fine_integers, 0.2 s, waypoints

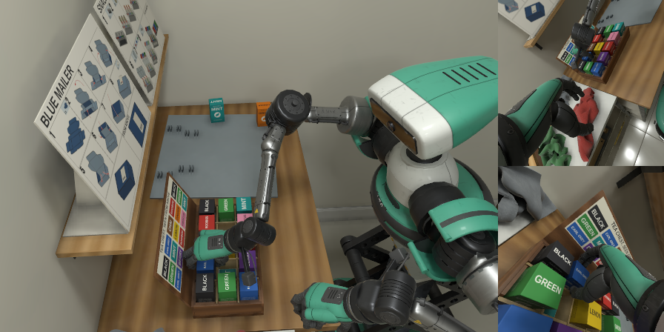R 596 30 96, 12 -31 -95, 98 -9 15, 49, tips 15 15 124, 24 79 126, 7 79 125, -10 41 63, -22 39 58. L 376 297 243, 0 0 -100, -77 64 0, 60, tips 15 -9 125, 24 -84 126, 6 -84 125, -10 -40 66, -21 -39 59. Base. Camera 571 683 1026, -10 -73 -68, -99 14 -1
59572,3014,9635,21108,18786,-1697,4936,1496,1496,12415,2412,7923,12558,661,7940,12534,-1010,4123,6283,-2164,3926,5772,37646,29700,24297,13288,-28466,-22,5981,1526,-912,12464,2402,-8406,12553,641,-8380,12530,-1004,-4024,6598,-2134,-3876,5923,0,0,0

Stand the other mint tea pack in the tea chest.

59504,2364,11572,21109,18781,-1696,4928,1476,1511,12415,2410,7960,12559,656,7971,12530,-1009,4105,6409,-2154,3945,5932,37634,29685,24309,13288,-28468,-24,5996,1511,-923,12464,2397,-8391,12556,637,-8314,12533,-1018,-4014,6520,-2109,-3869,5909,-6,5,0
